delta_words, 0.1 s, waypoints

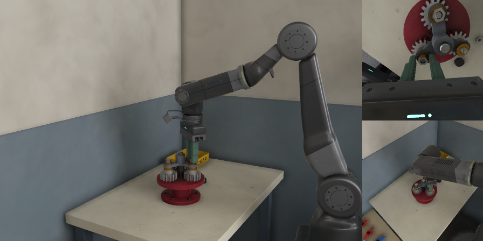R 36 392 1217, 0 100 0, -37 0 93, 26. Base. Camera 1347, 0 21 98, 100 1 0

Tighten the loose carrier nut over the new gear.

R away 1 ccw 37 B500499500
